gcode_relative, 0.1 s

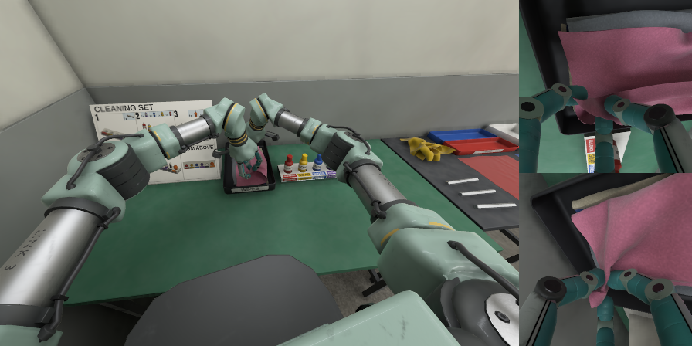R 740 -171 72, 50 11 -86, -49 85 -17, 14, tips 0 -8 146, 6 6 146, -25 14 146. L 580 -140 71, 12 -26 -96, 93 36 2, 15, tips 0 8 147, 25 -14 147, -8 -6 146. Base. Head -17 43. Camera 106 -26 506, 70 -22 -69, -30 -96 0

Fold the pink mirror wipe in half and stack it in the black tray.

T1 G91 G1 X1.4 Y4.4 Z-3.2 A-0.6 B0.3 C0.1 S0.0
T2 G91 G1 X0.5 Y4.4 Z-3.4 A0.0 B0.0 C0.0 S0.0
